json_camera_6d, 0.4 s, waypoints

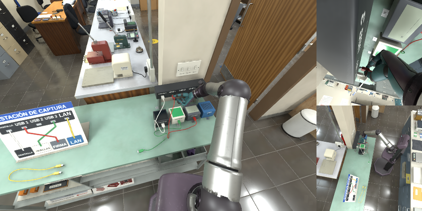R 116 -55 904, -99 -9 11, 1 72 70, 0, tips 17 35 124, 18 55 126, 6 45 62, -10 43 55, -22 42 50. Base. Camera 1684, 0 -64 -77
{"arm": {"position": [0.116, -0.055, 0.904], "rotation": [0.142, -0.690, 0.709, 0.012, 0.718, 0.696], "gripper": 0.000, "thumb": [0.017, 0.035, 0.124], "index": [0.018, 0.055, 0.126], "middle": [0.006, 0.045, 0.062], "ring": [-0.010, 0.043, 0.055], "little": [-0.022, 0.042, 0.050]}, "base": [0.000, 0.000, 0.000]}

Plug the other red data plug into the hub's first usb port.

{"arm": {"position": [0.115, -0.058, 0.906], "rotation": [0.137, -0.693, 0.708, 0.014, 0.716, 0.698], "gripper": 0.000, "thumb": [0.019, 0.051, 0.119], "index": [0.019, 0.039, 0.120], "middle": [0.006, 0.045, 0.063], "ring": [-0.011, 0.044, 0.056], "little": [-0.022, 0.042, 0.051]}, "base": [0.000, 0.000, 0.000]}
